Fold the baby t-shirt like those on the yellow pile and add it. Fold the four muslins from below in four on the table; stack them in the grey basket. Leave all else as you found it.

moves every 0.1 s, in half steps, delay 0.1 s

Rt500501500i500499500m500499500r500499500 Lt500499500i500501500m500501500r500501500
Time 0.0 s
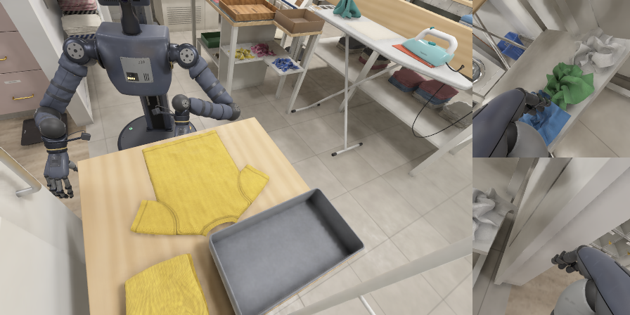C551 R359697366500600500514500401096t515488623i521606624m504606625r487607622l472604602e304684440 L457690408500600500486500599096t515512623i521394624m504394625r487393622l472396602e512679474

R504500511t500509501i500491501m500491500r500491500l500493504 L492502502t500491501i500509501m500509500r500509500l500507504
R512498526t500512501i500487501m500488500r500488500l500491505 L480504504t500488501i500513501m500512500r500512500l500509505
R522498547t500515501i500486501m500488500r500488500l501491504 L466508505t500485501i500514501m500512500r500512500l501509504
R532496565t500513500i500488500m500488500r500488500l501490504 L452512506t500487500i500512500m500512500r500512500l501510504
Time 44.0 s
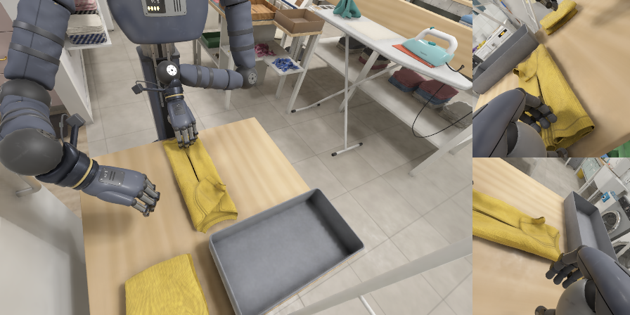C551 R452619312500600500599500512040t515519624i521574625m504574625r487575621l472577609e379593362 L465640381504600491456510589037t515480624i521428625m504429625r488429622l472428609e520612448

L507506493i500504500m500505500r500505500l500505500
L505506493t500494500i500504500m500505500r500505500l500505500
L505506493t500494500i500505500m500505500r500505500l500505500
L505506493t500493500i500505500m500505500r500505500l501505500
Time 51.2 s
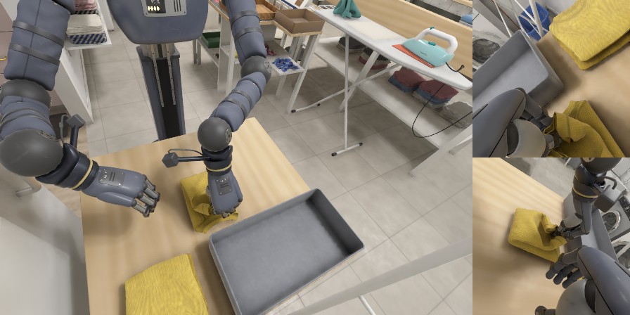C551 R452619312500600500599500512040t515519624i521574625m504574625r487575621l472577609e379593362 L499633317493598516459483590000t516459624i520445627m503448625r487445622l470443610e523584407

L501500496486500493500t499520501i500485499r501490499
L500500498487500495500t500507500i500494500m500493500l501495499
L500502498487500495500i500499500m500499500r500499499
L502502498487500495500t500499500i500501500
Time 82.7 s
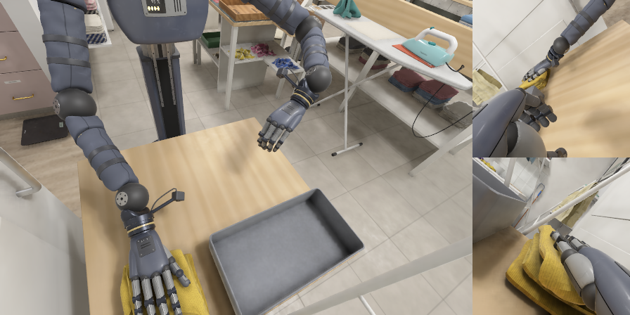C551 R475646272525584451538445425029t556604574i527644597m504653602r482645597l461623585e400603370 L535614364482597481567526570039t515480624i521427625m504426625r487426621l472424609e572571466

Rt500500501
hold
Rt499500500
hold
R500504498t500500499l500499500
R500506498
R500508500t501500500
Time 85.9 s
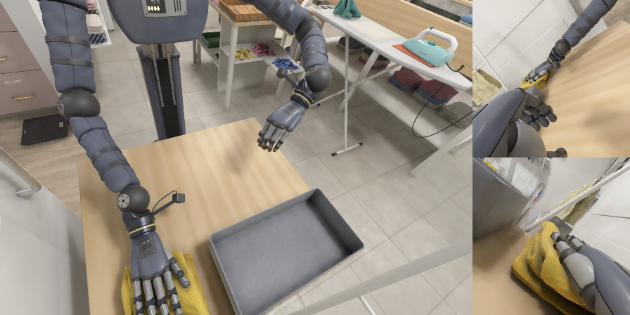C551 R475649272525584451538445425029t555604575i526643597m504653602r482645597l460622586e402603371 L535614364482597481567526570039t515480624i521427625m504426625r487426621l472424609e572571466

hold
Rt501500500
Rl500500499
hold
Ri501500500
hold
Rl500500501
hold
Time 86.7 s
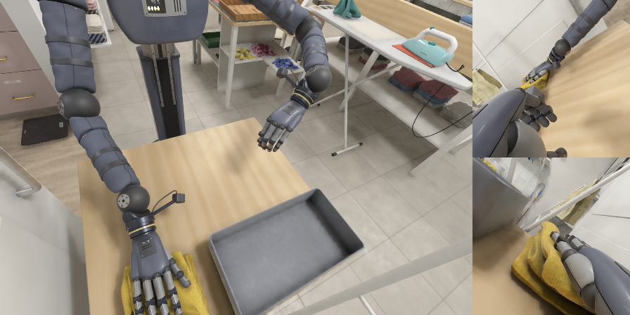C551 R475649272525584451538445425029t556604574i527643597m504653602r482645597l460623584e402603371 L535614364482597481567526570039t515480624i521427625m504426625r487426621l472424609e572571466

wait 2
Rt501500500
hold
Rt501499500
Rt499500500i499500500
R500504500
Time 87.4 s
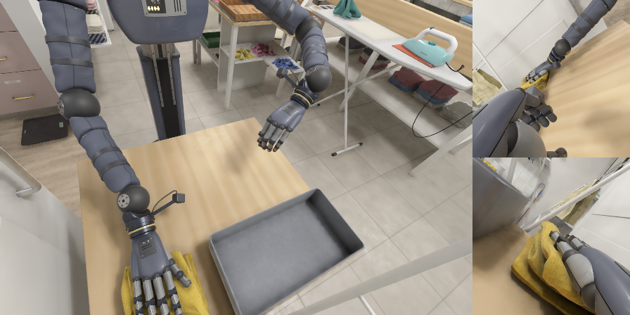C551 R475649272525584451538445425030t558603574i527643597m504653602r482645597l460623585e402603371 L535614364482597481567526570039t515480624i521427625m504426625r487426621l472424609e572571466

R500508500
R500510500t498501500i500500501
R500510500t499500500
Rt500499500
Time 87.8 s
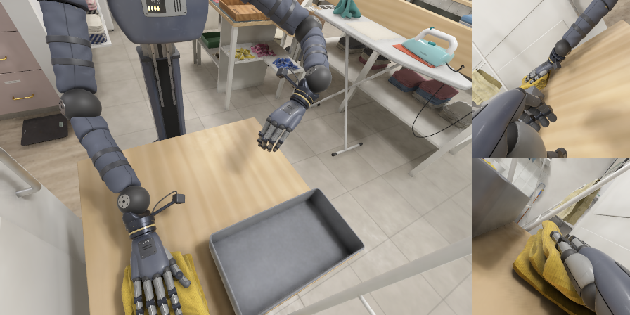C551 R475649272525584451538445425030t556604574i526644596m504653602r482645597l460623585e402603372 L535614364482597481567526570039t515480624i521427625m504426625r487426621l472424609e572571466

Rt500499500
Rt500500501
Ri501499501
hold
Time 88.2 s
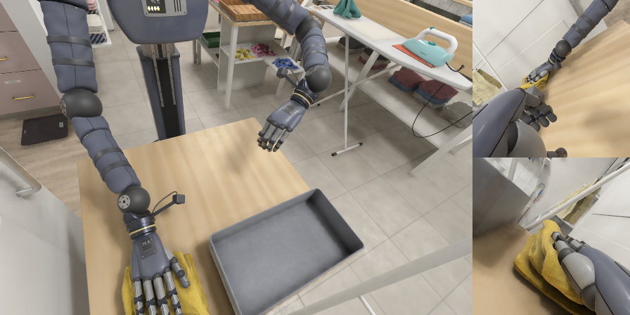C551 R475650272525584451538445425030t555604574i526644597m504653602r482645597l460623585e403603372 L535614364482597481567526570039t515480624i521427625m504426625r487426621l472424609e572571466

Ri501500500
hold
hold
R500482498t501500500i500501499
R498460498
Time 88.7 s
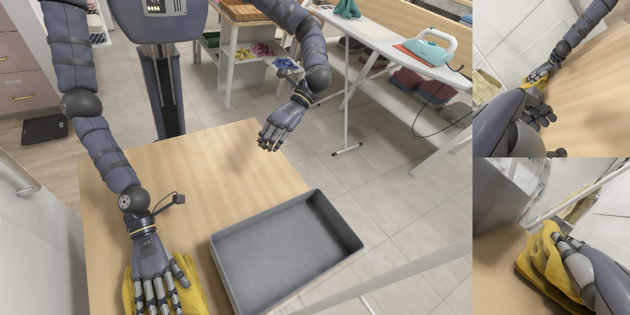C551 R475650272525584451538445425030t555604574i527645596m504653602r482645597l460623585e403604372 L535614364482597481567526570039t515480624i521427625m504426625r487426621l472424609e572571466

R498434500502500502500
R497420507505500503500t501499500
R494416522509500504500t501500500e442470467
R488422541513500505500t499500500
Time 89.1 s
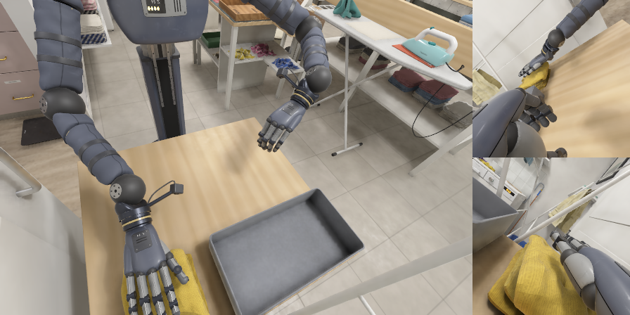C551 R474635273523585453538448424030t556604574i527645595m504653602r482645597l460623585e394600367 L535614364482597481567526570039t515480624i521427625m504426625r487426621l472424609e572571466

R481430557516500507500
R479434568518500509500
R480436570520498510500
R481438567523498512500
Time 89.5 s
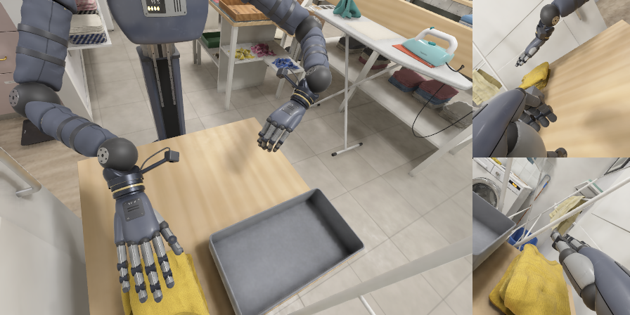C551 R470621286518591463540459418030t555604574i527645595m504653602r482645597l460623585e382596364 L535614364482597481567526570039t515480624i521427625m504426625r487426621l472424609e572571466

R481440565525500511500
R483444565525500511500e487472478
R487458554520500510500
R491472537514500507500
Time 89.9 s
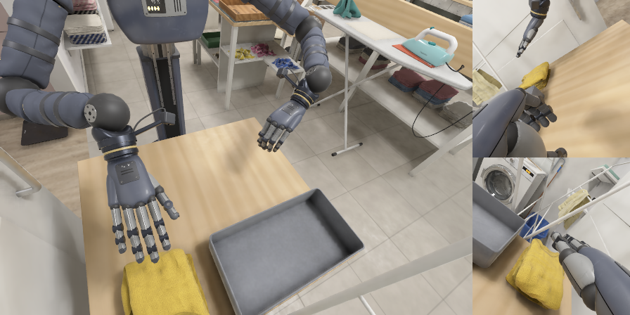C551 R465609300510597479544477413030t555604574i527645595m504653602r482645597l460623585e377591360 L535614364482597481567526570039t515480624i521427625m504426625r487426621l472424609e572571466

R495486517509500504500
hold
hold
R500500500
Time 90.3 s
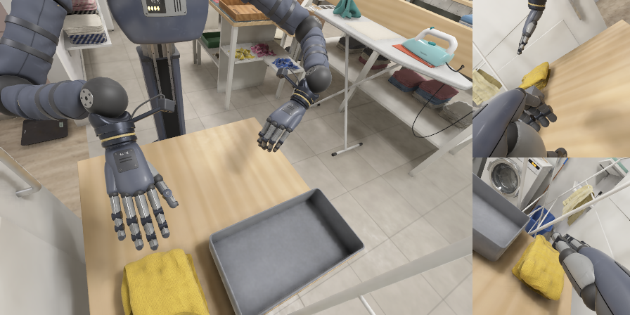C551 R464607304508599485544483412030t555604574i527645595m504653602r482645597l460623585e377589359 L535614364482597481567526570039t515480624i521427625m504426625r487426621l472424609e572571466

Rt501500500i500498502
Rt511492504i497494507m500493507r500498502
Rt523467520i493483516m499456524r501479516l501492507
Rt514438538i491472522m500410509r504427519l506460519
Rt479416544i492474518m502406470r507403484l515426501
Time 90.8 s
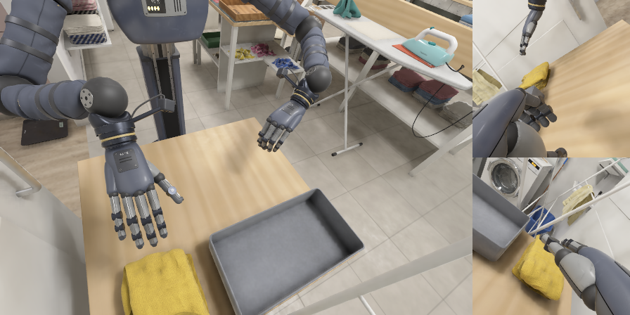C551 R464606304508599485544483412028t573585587i522633608m503623622r483630609l461617591e377589359 L535614364482597481567526570039t515480624i521427625m504426625r487426621l472424609e572571466

Rt441415530i495478512m503441450r506427454l516431471
Rt446446512r504470455l505460458
Rt468472498m501497487r501495480l506490475
Rt488490497m500499496r500499493l504500490
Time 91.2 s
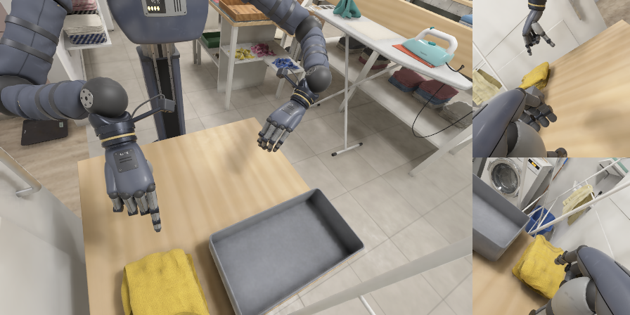C551 R464607304508599485544483412066t522494625i515607623m506544577r490541572l476539566e377589359 L535614364482597481567526570039t515480624i521427625m504426625r487426621l472424609e572571466

Rm500500498r500500496l502500496 B499500500
Rr500500497 B492500500
B478500500
B462500500
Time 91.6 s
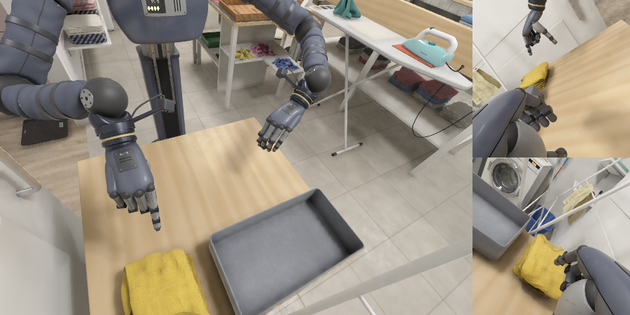C551 R464607305507599485544483412072t515488623i515606624m506544574r490540567l479539560e377589360 L535615365482597481567526570039t515480624i521427625m504426625r487426621l472424609e572571467

B450500500
B444500500
B443500500
B448500500
